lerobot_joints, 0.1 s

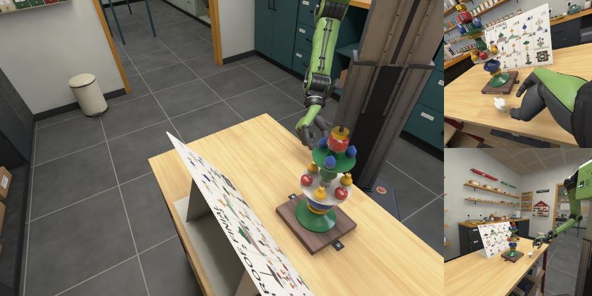R joints -32 13 90 1 76, 334 -216 848, 54 54 -64, 70 -71 0, 17, tips 15 24 124, 16 69 125, 7 44 74, -10 41 66. Torso joints 890. Camera 975 -286 1403, -68 -28 -67, -31 95 -8
{"j1.pos": -31.5, "j2.pos": 13.0, "j3.pos": 89.7, "j4.pos": 0.9, "j5.pos": 76.0, "grip.pos": 18, "thumb_x.pos": 15.0, "thumb_y.pos": 23.8, "thumb_z.pos": 123.8, "index_x.pos": 15.6, "index_y.pos": 68.8, "index_z.pos": 125.2, "middle_x.pos": 6.7, "middle_y.pos": 43.6, "middle_z.pos": 73.6, "ring_x.pos": -10.0, "ring_y.pos": 40.5, "ring_z.pos": 65.7, "t1.pos": 890.1}

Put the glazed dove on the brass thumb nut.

{"j1.pos": -28.0, "j2.pos": 9.7, "j3.pos": 87.3, "j4.pos": -0.3, "j5.pos": 73.0, "grip.pos": 18, "thumb_x.pos": 15.0, "thumb_y.pos": 22.8, "thumb_z.pos": 123.8, "index_x.pos": 14.6, "index_y.pos": 70.8, "index_z.pos": 125.2, "middle_x.pos": 5.7, "middle_y.pos": 43.6, "middle_z.pos": 73.8, "ring_x.pos": -10.0, "ring_y.pos": 39.5, "ring_z.pos": 66.1, "t1.pos": 890.1}
